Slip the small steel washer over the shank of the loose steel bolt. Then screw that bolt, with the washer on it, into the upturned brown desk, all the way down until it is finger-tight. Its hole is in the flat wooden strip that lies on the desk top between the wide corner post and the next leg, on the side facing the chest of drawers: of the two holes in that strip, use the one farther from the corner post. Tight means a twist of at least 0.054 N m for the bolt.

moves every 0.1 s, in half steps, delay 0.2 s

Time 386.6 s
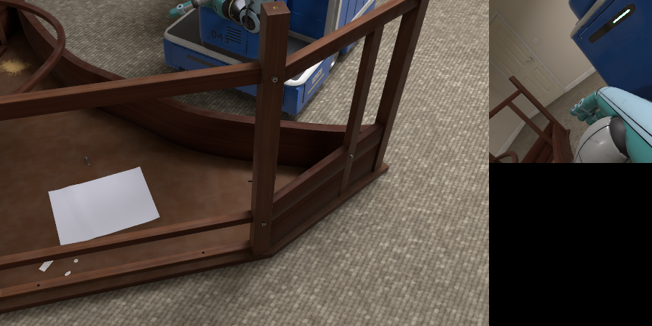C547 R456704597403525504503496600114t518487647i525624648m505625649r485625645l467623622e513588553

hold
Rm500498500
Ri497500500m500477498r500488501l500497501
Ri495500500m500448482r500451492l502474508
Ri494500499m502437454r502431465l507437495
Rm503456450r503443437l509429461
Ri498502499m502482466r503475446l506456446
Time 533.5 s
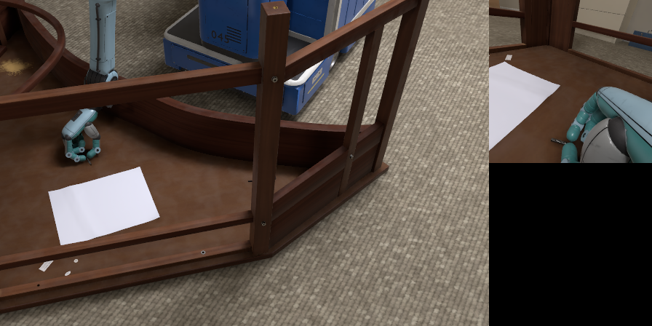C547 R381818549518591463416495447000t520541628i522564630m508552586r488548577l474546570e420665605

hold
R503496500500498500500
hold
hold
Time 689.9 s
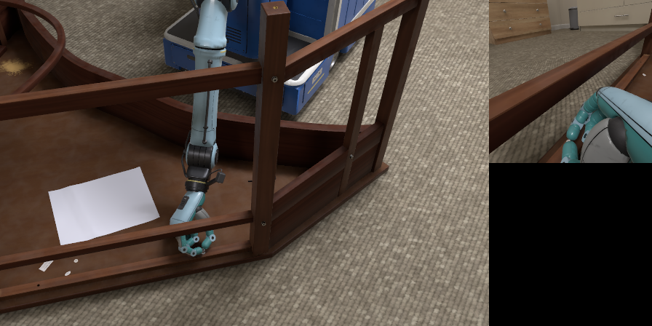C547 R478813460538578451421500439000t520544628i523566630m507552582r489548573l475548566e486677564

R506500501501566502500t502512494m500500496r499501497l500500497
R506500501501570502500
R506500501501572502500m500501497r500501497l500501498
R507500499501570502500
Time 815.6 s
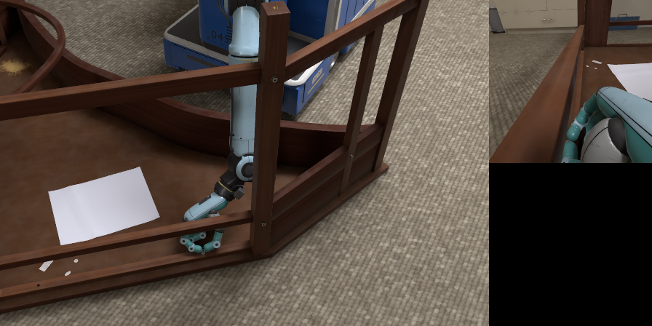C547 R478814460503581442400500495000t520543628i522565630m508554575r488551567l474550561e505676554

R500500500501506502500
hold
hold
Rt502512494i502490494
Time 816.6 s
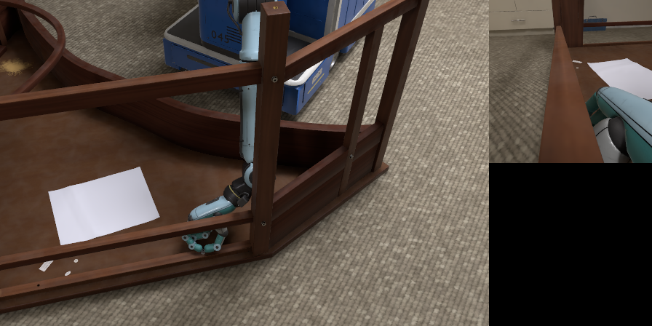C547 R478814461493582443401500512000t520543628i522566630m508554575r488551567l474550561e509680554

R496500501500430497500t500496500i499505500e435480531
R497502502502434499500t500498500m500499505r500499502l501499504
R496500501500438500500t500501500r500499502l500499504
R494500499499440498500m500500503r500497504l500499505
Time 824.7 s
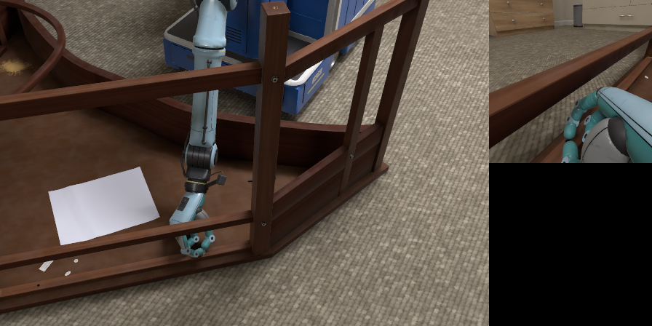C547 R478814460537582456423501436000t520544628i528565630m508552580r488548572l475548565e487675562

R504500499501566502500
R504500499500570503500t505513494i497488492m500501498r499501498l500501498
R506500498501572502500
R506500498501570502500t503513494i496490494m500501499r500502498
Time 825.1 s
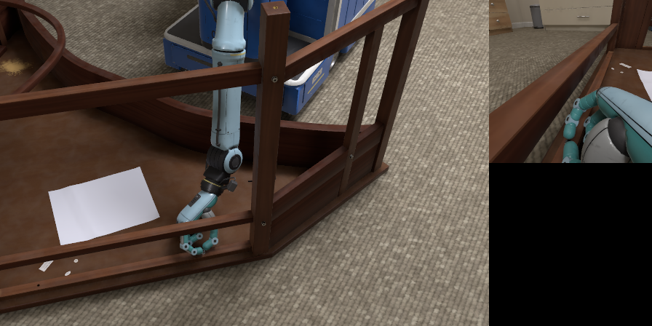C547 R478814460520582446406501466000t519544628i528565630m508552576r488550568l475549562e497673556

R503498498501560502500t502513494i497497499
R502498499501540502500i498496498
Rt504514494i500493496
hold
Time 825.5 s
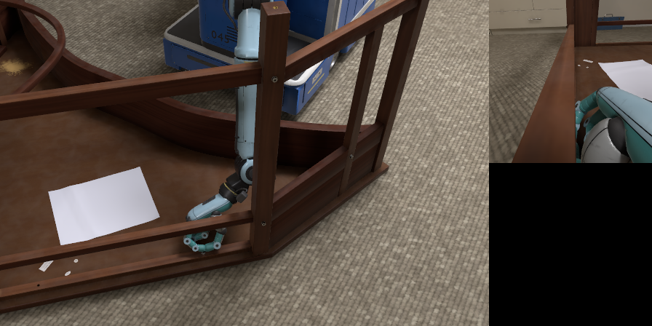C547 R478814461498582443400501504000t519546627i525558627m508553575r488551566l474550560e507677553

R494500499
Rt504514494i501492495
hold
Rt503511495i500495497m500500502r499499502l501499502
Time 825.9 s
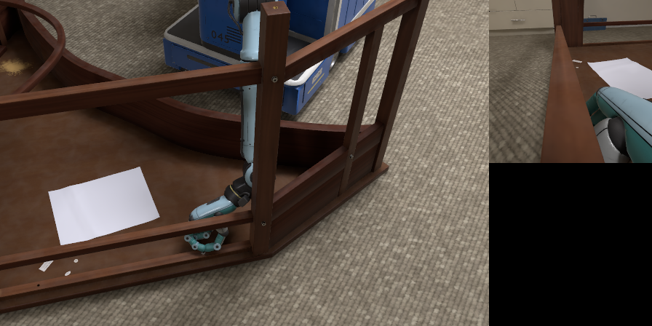C547 R479814461493582443401500513000t518546627i523559628m508553575r488551566l474550560e509679554

Rt502502498i498503499m500499507r500498505l501499504
Rt503495500i498511501m500497510r500497509l501498508
R494502499500496500500t503494501i499511502m499499510r500498506l500498505
R493500498500478500500t502494501i499508502
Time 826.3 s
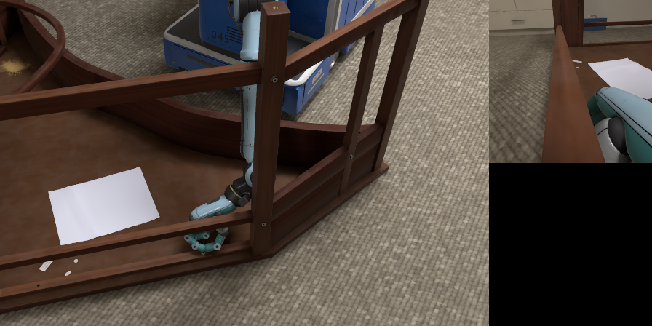C547 R479814461493582443401500513000t518546627i523560628m508553577r488550569l475549562e509679554

R493500498500454500500t500497501m500500503r500500502l500500502
R493498498500434500500m500500502r500500502e443466512
R493498498500428500500t500501500r500500503
R496500501502432499500l500500502
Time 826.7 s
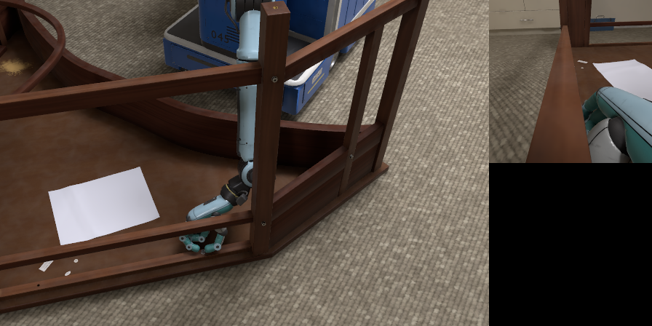C547 R477814460498582443400500503003t521540628i522571630m507552587r488548575l474547568e507677553

R496500501500438497500r500500502
R496500498500440497500
R494500499499440498500
R493498498499442498500e443518538
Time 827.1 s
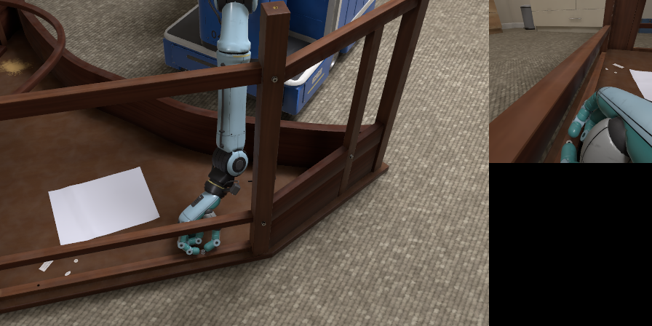C547 R478814460520583447407500464003t521541628i522571630m507551588r488548578l474547570e497674557

R494500499499444498500e444512519
R495498497499448498500
R496500498499448498500
R496500498499450498500
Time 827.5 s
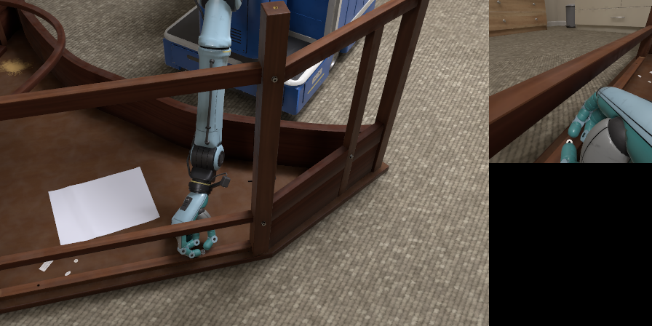C547 R478814460537583457424500435002t521541628i522571630m507551588r488548579l474547571e487676563

R498498497500462497500
hold
hold
R500498500500498500500
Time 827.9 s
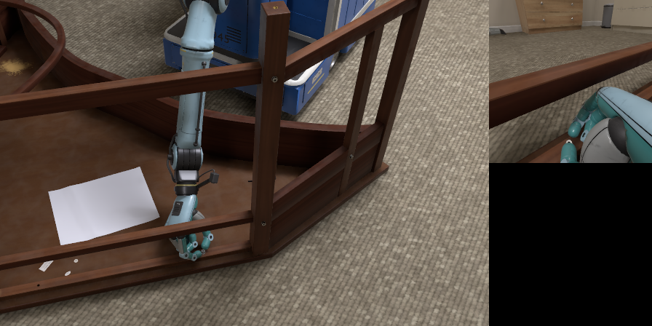C547 R478814460547583469445500416002t521541628i522571630m507551588r488548579l474547571e479677562

hold
hold
R500500500
Rt500503500i500497500
Rt500505500i500495500
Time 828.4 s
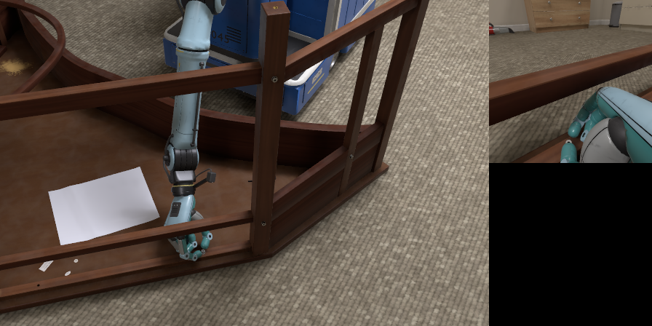C547 R478814460548582471448500415002t521541628i522571630m507551588r488548579l474547571e478677561

R500500500500502500500
Rt500499500i501495500
R500500500i501495500
R500500500500502500500i501495500
Rt500505498i500497498m500500499r500500499
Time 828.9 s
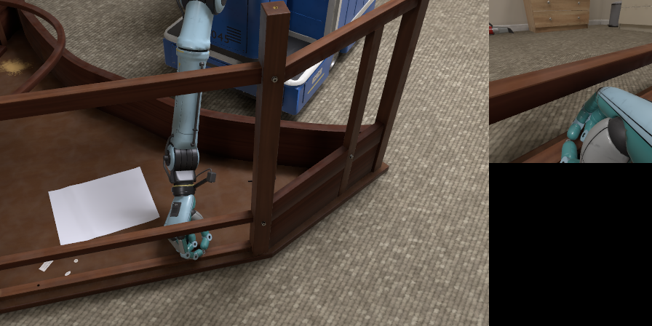C547 R478814460548582470447500415000t521544629i522566630m507551588r488548579l474547571e478677561

Rt501509496i501494495m500500496r500500496l501500497
R501502502500510500500t502513493i502490492
R501500502500526500500t501512494m500500496r500500496l501501497
R502500503500540500500t501513494i502488493m500500496r500500497l501501497
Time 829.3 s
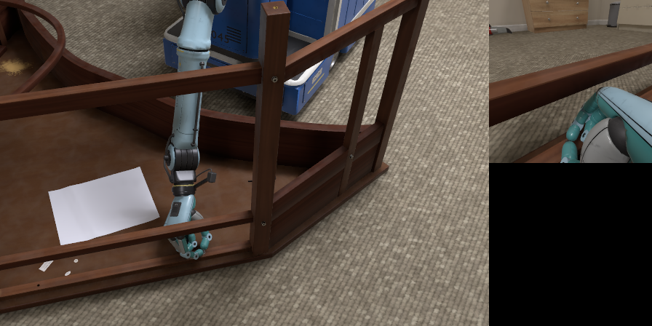C547 R478814460548582470447500415000t521543628i522565631m507552587r488548577l474547570e478677561

R504500502500548500500t501512494m500500496r500500497e552502517
R504500502500550500500m500500496r500501497l500501497e552496504
R504500502500552500500m500500496r500501497l500500497
R504500502501556502500
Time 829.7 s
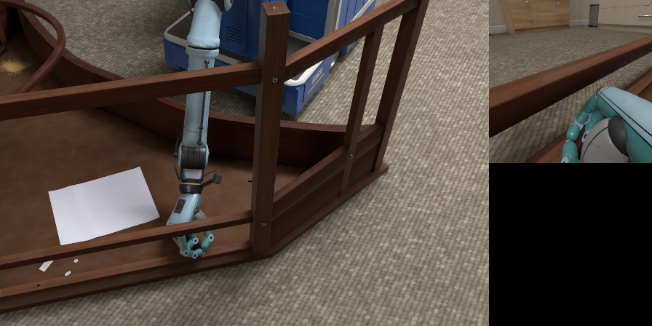C547 R478814460542582462432500427000t520544628i522565631m507552581r488548573l475548566e484677564

R505502503501558502500m500501497r500501497l500501497
R504500502501562502500
R504500502501568502500
R506500501502572503500m500501498r499501498
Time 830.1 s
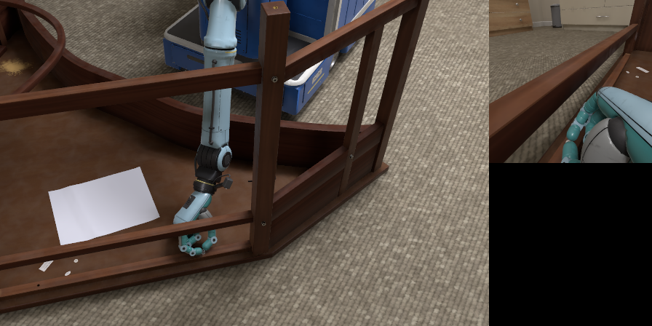C547 R478814460528582450413501451000t520544628i522565631m507552577r488549569l475548562e492675561

R506500501502570503500
R506500501503564500500
R506502501503544500500
hold
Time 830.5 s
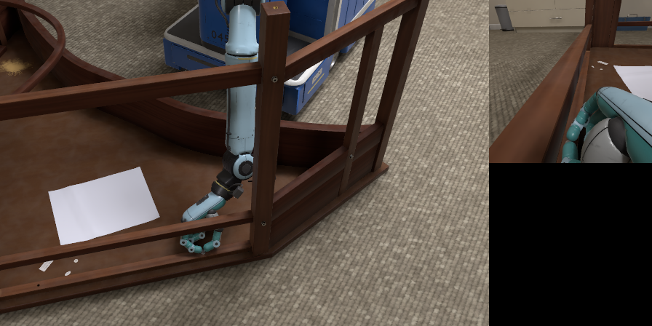C547 R478814460507582444401500489000t520543628i522565630m507553574r488550567l474550561e503675554

hold
R500502500
hold
hold
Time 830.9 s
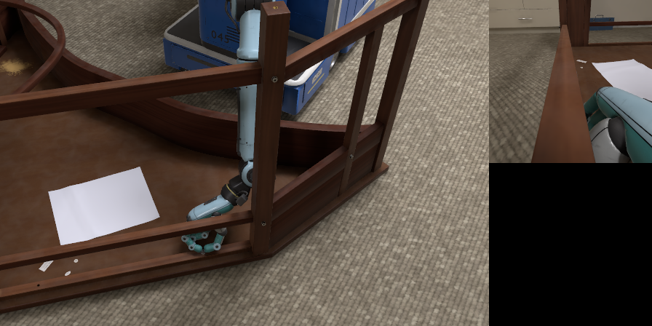C547 R478814461496583444400500508000t520543628i522565631m507553574r488550567l474550561e508678554

Rt501507497i501494497
Rt500499500i500499500
Ri500501500
R499502498500494500500
R496498498498474501500t500498500i500502500
R493498498498450501500t500498500i500502500e459476512
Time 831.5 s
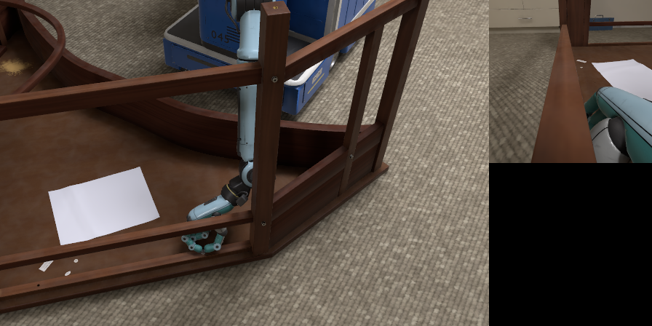C547 R478814461496583444400500508000t520543628i522565630m507553574r488550567l474550561e508678554

R493498498499432498500t500496500i499505500m500500501r500500501l500500501e440476525
R494500499500430497500t500498500m500499507r500500504l500498504e436486536
R494500499500436497500t501500500i499503499r500499504
R496500501500440500500i500501499m500500507r500498508l501498506
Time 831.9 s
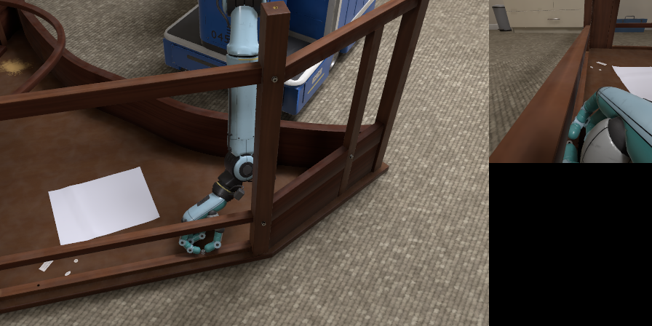C547 R478814460511583445402500480004t520540628i522569630m507553575r488550567l474549561e503676555

R496498498499442498500m500501505l501500504
R496498498499444498500t500501500m500501504r500500504l500500503
R494500499499446498500m500500503r500500503l500500502e448518534
R493500498500450500500m500500502l500500502e448508508
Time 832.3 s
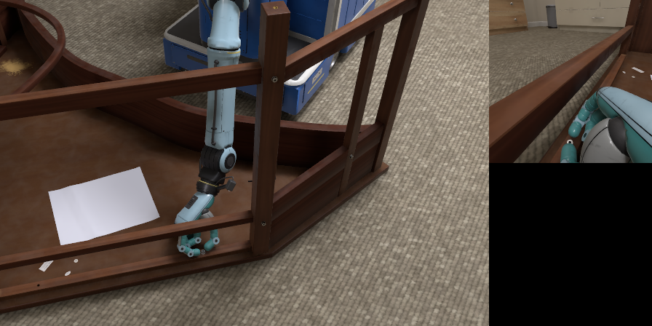C547 R478814460529583452415500447004t521540628i521572630m508553584r488548576l474547568e493676562

R495498497500452500500m500500502e447494481
R496500498500452497500m500500502r500500501l501500501e445488467
R497498500500462497500l501499501e453488466
R497498500500476497500m500499501
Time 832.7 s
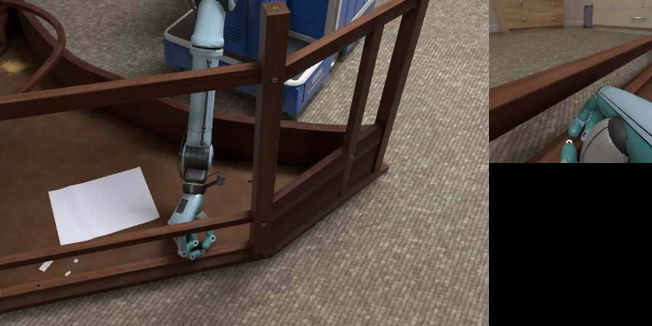C547 R478814460541583463434499425003t521541628i521572630m508553586r488548578l474547570e485678565

Rm500499501
hold
hold
hold
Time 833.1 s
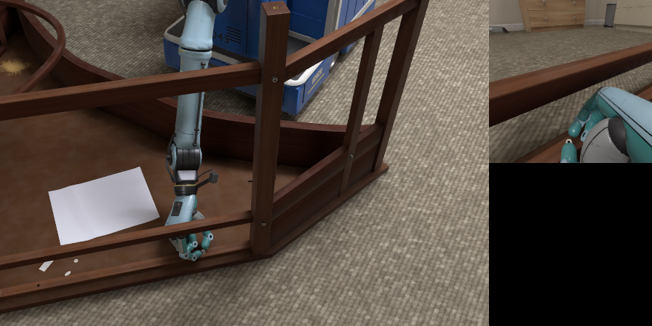C547 R478814460547583469445500417003t521541628i521572630m508552588r488548579l475546571e479676561

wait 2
Rt500504500i501496500
Rt500505500i501495500
R500500500500502500500i500495500
Rt500499500i500495500
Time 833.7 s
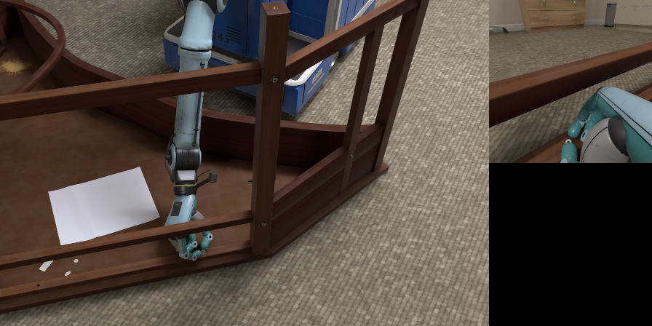C547 R478814460547583469445500417000t521543628i522569630m508552588r488548579l475546571e479676560

Ri500495500
Rt500500499i500500499
R501500502500502500500t501505497i501497497m500500499r500500499l500500499
R501500502500504500500t501510495i502493495m500500496r500500496l501500497
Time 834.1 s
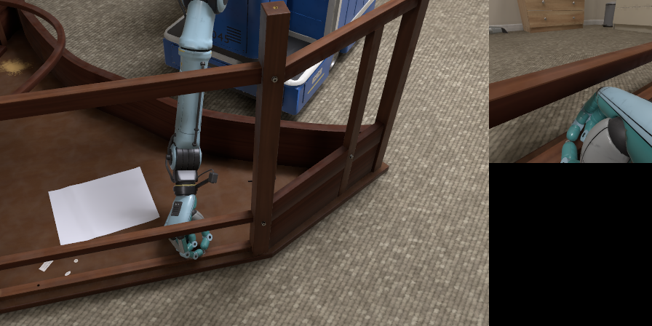C547 R478814460547583469444500417000t521543628i522565631m508551588r488548579l475546571e479676561

R501498502500518500500t501510495i502491495
R501498502500534500500t501510495m500500496r500500496l501501497
R504498502500546500500t501511495i501490494m500500496r500500497l501501497
R504498502500550500500t502512494i502489493m500500496r500500497l501501497e553490496
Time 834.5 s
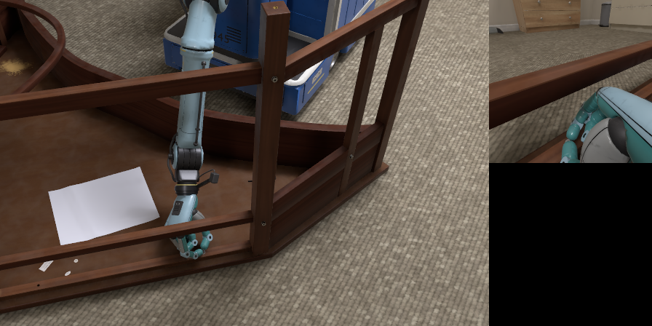C547 R478814460545583466440500420000t521544628i523566630m508552584r488548575l475547568e480676561

R504500502500552500500m500500496r500501497l500500497
R504500502501556502500m500500496r500501497l500500497
R506498501501560502500
R506498501501564502500m500501497r500501497l500501498
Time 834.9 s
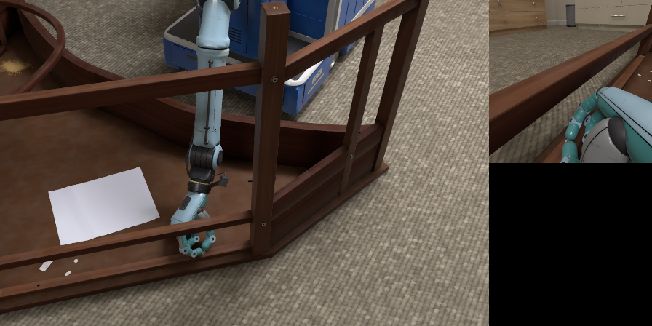C547 R478814460534582455419501441000t521544628i525565630m508552579r488548571l475548564e487675562

R507498499501570502500
R507498499501572502500
R507498499502570503500m500501499r499501498l500501499
R506500501501562502500
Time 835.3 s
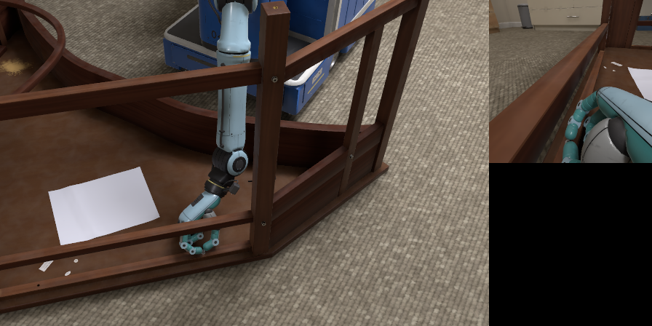C547 R478814460515582445403501475000t519544628i525565630m508553576r489549568l474548562e498673556

R504500499501542502500
hold
hold
hold
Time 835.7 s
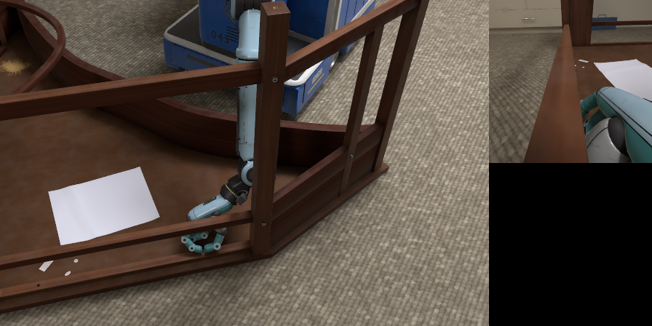C547 R478814461497583444400500507000t519544628i525565630m508554575r488550567l474549561e507677553

R499500498t504512494i499489493r500501499
hold
Rt502506497i500495497
Rt499501499i503500500r500499500
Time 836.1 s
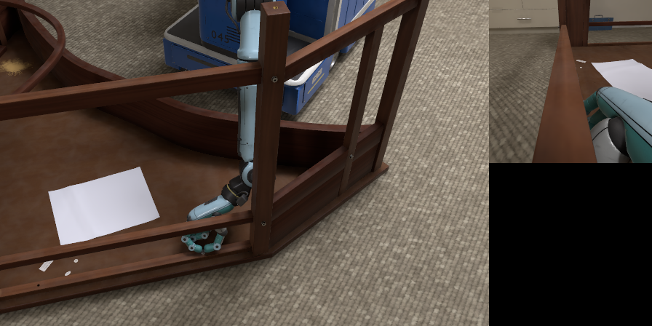C547 R478814460496583444400500508000t520543628i523565630m508554575r488550567l474549561e508678553

R500500500500498500500t499500499i503501500
Rt499499499
R497500500500482500500i501502500
R495498497500460500500t500498500i500503500m500500501r500500501l500500501e467478506
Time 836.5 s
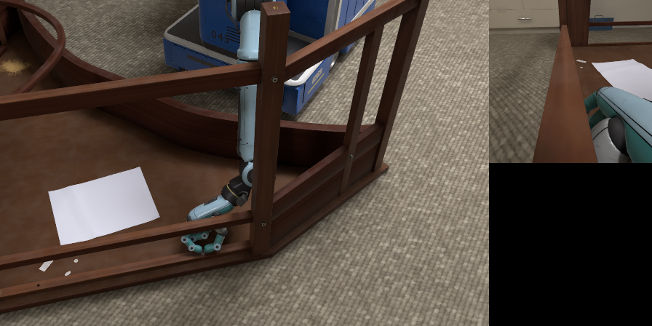C547 R478814460496583444400500508000t519543628i525565630m508554575r488550567l474549561e508678553

R493500498500438500500t501497500i498505500m500499506r500497503l500498504e445474518
R493498498500430500500t501499500i497504500m500499507r500499507
R496500501502432499500m500500507r500499506l501497504
R496500501500436497500i498501500m500499506r500499504l502498504
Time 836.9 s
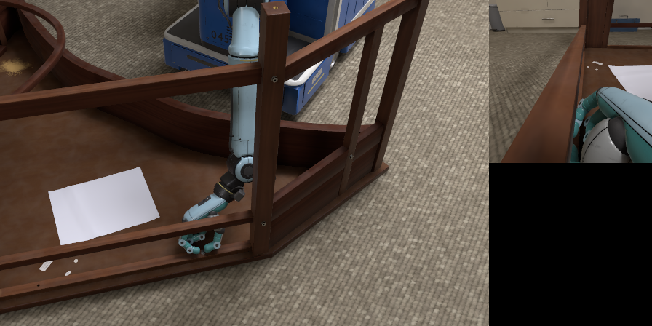C547 R478814460508583445401500484003t520540628i524570630m508553579r488548569l474548563e504675554

R496500501499440498500i499500500m500499505r500500502
R496500501499442498500m500499504r500500502
R496500498499444498500r500500503l500500502
R495500497500448500500e448516524
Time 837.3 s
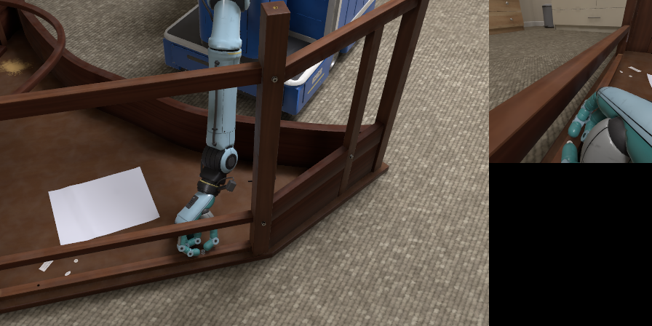C547 R478814460528583452414500450003t520541627i522571630m508551586r488547575l475546567e493675560

R496500498500450500500r500500502l500500502e446504497
R496500498500452500500l500501501e445492472
R497500500500458497500r500501501l500501501e449490469
R498500501500472497500l500501501e466492476
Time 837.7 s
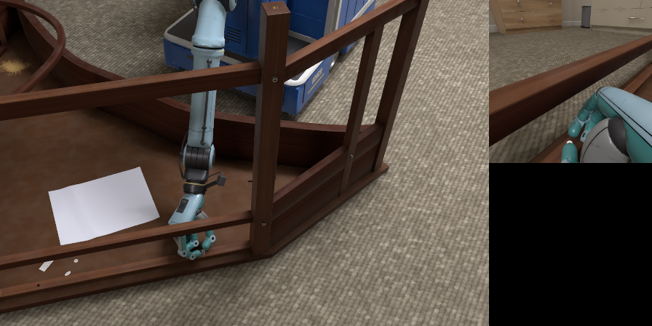C547 R478814460540583462432499426002t520541627i522571630m508551588r488547578l475546570e485677564

hold
hold
hold
hold
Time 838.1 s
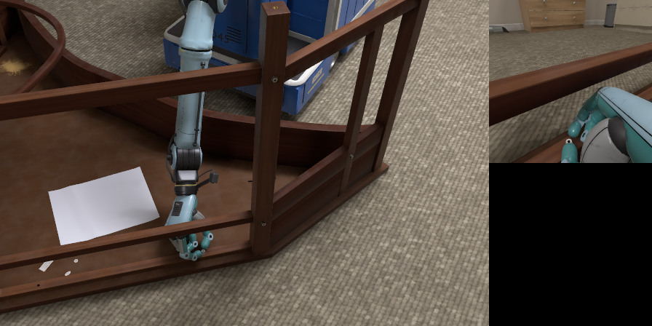C547 R478814460546583469445500417002t520541627i522571630m508551588r488548579l474547571e479676560

Rt501501501i500499500
Rt500504500i500495500
R500500500500502500500t500504500
Rt500504500i500495500
Rt500499500i500495500
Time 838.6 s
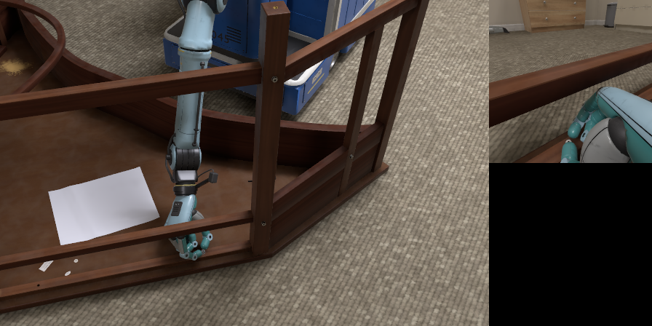C547 R478814460547583469445500417000t521543628i522568630m508551588r488548579l474547571e479676560

R499498498500502500500i500498500
Rt501504498i501497498m499501499r500500499l500500499
R501500502500504500500t501509496i501493495m500500497r500500496l501500497
R501500502500518500500t502512494i502490493m500500496
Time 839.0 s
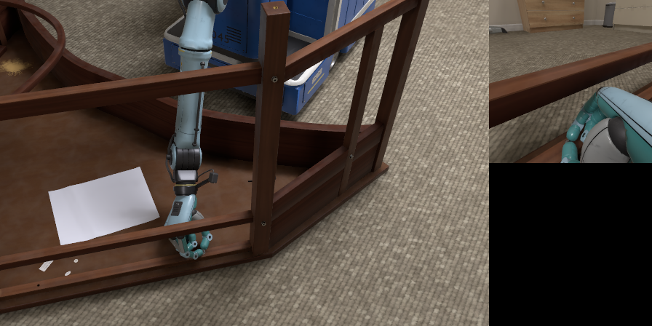C547 R478814460546583469444500417000t520543628i522565630m508551588r488548579l474547571e479676560

R501500502500534500500m500500496r500500496l501501497
R504500502500546500500t501511495i502490494m500500496r500500497l501501497
R504498502500550500500t501512494i502489494m500500496r500500497l501501497e553490496
R504498502500552500500t501513494m500500496r500500497l500500497e553486480
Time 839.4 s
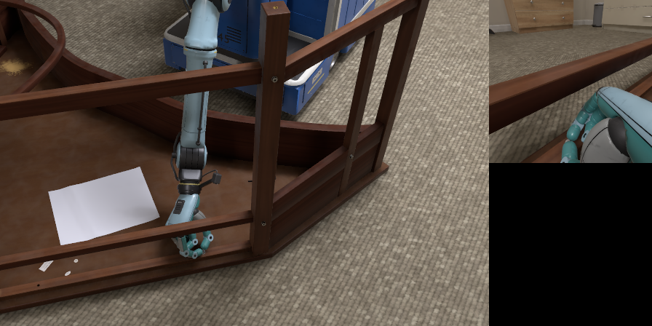C547 R478814460543583463434500424000t521543628i522565630m508552583r488548574l475547567e481676561

R504500502501556502500m500500496r500501497l500500497
R506500501501560502500i502489493m500500496r500501497
R506500501501564502500t502513493r500501497l500501498
R506500501501570502500m500501498
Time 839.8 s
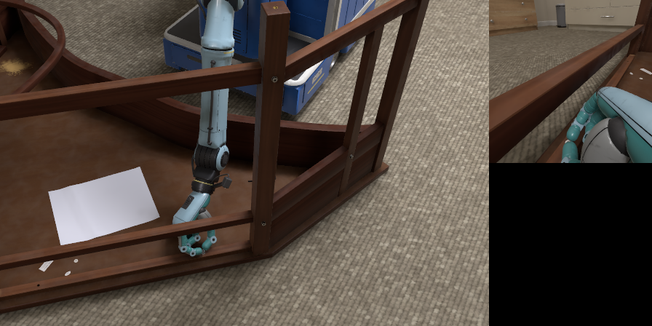C547 R478814460530583452415501448000t520543628i522565631m508552578r489548570l475548563e490674560

R506500501501572502500r499501498l500501499
R506500501501570502500
R506500501501562502500
R504500499503542500500m500501499r500502499l500501499
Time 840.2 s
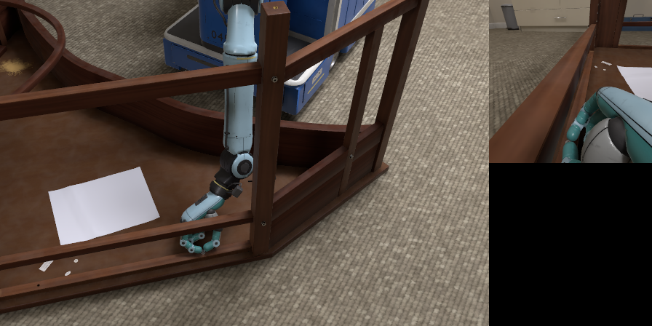C547 R478814460509583444401500485000t519543628i522565630m508553575r488549568l474549561e501673554

hold
hold
hold
hold
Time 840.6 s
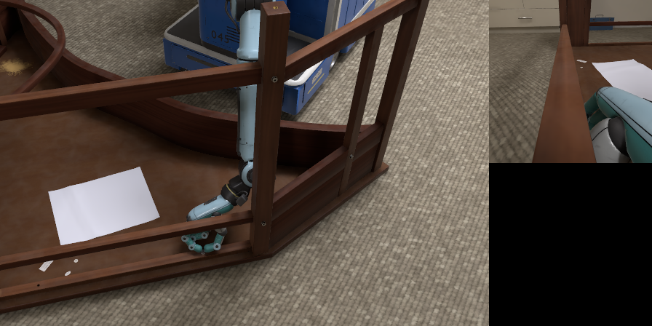C547 R478814461496583445400500508000t519543628i522565630m508554574r488551567l474550560e508677553

Rt502509495i501492495
Rt501503499i501498499
R500500500498498501500t500499500i500501500
R499500498498494501500
R496500498498472501500t500498500i500502500
R493500498500450500500t500497500i499504500m500499503r500499502l500499502e458476511
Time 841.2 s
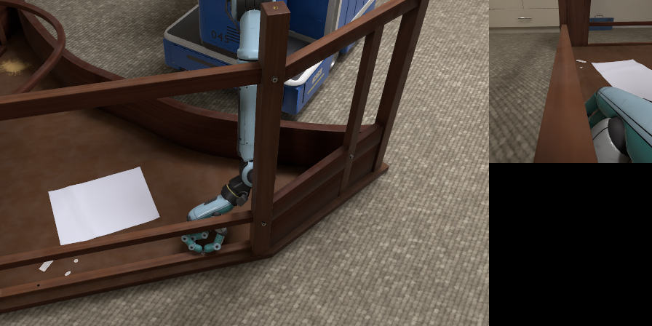C547 R478814461496583444400500508000t519543628i522565630m508554574r488551567l474550560e508678553

R493500501502432499500t501497500i499505500m500499507r500500504l501496504
R496500501500432497500t501499500m500499507r500498504l500499505
R496500501500434497500r500496505l500499503
R496502501499438498500i500500499m500500503r500497505l500501504
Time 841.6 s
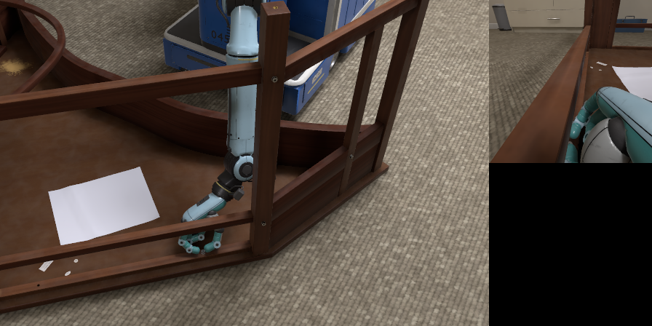C547 R477814460511583445402499480004t520540628i521570631m508553579r488551570l474547563e502675554

R496500498499440498500i500500499m500500503r500499504
R496500498499442498500r500500503l500500503
R496500498500446500500m499500503r500500503e448518534
R494500499500448500500l501500502e448510511
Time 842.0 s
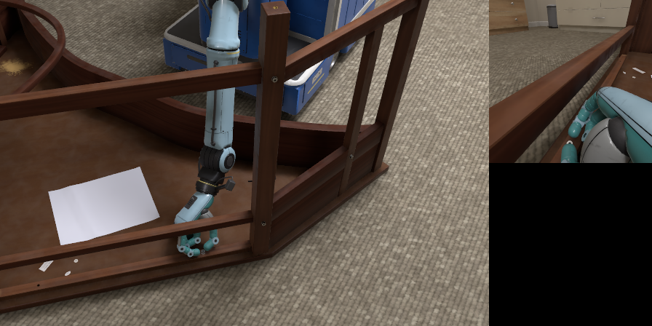C547 R478814460529583453415500447004t520540628i521571630m508552584r488547575l474548568e492675560

R494500499500450500500m500500503r500501502l501500501e445498485
R497502500500452497500l501499501e443492471
R498500501500464497500m500500502
Rl500499501
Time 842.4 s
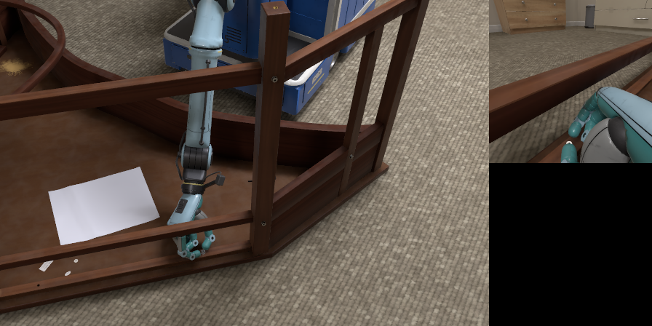C547 R478814460541583464435499424004t520540628i521571630m508552587r488548578l474548570e484677563

hold
hold
hold
Rt500502500i500498500
